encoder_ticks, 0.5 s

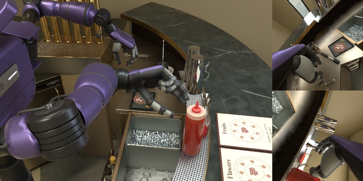R joints 109 -2 -105 100 -149 81 -149, 809 148 1223, 81 -44 -39, 48 88 1, 87, tips 26 26 218, 41 139 220, 11 139 219, -17 70 115, -38 69 105. L joints 79 115 -80 124 79 -58 19, 449 795 1047, -13 8 -99, -99 -11 12, 36, tips 26 -51 218, 41 -113 219, 11 -113 219, -17 -70 116, -37 -69 104. Torso joints 518. Camera 789 -719 1926, -14 80 -59, 99 15 -3
3292,2028,855,3186,349,2975,347,87,26,26,218,41,139,220,11,139,219,-17,70,115,-38,69,105,2943,3352,1139,3460,2943,1393,2269,36,26,-51,218,41,-113,219,11,-113,219,-17,-70,116,-37,-69,104,518

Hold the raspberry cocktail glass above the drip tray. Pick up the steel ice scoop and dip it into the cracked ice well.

3310,2043,785,3195,296,2871,366,87,26,25,218,41,139,220,11,139,219,-17,70,115,-37,68,105,2927,3367,1101,3468,2910,1433,2281,36,26,-51,217,41,-113,219,11,-113,219,-17,-70,116,-37,-68,105,518
